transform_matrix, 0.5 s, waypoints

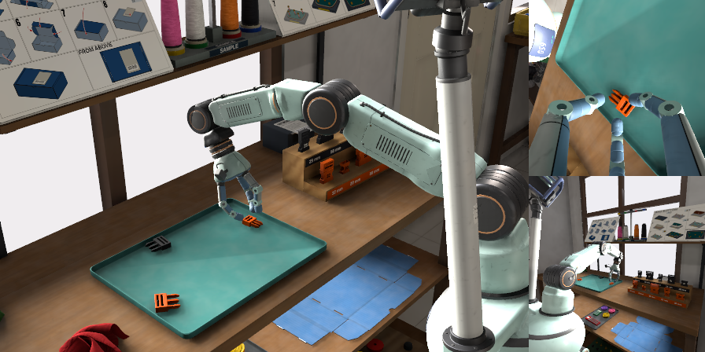R 513 109 43, -52 -3 -86, 85 5 -52, 41, tips 0 -28 147, 24 14 147, -25 15 147. Base. Camera -492 1137 879, 61 -65 -46, -73 -68 -1
matrix: -0.063 0.853 -0.517 0.513 0.998 0.055 -0.032 0.109 0.001 -0.518 -0.855 0.043; gripper: 0.041; thumb: 0.000 -0.028 0.147; index: 0.024 0.014 0.147; middle: -0.025 0.015 0.147
base: 0.000 0.000 0.000

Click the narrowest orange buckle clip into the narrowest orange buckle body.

matrix: -0.084 0.856 -0.510 0.514 0.997 0.072 -0.042 0.110 0.001 -0.512 -0.859 0.026; gripper: 0.038; thumb: 0.000 -0.025 0.147; index: 0.022 0.013 0.147; middle: -0.022 0.013 0.147
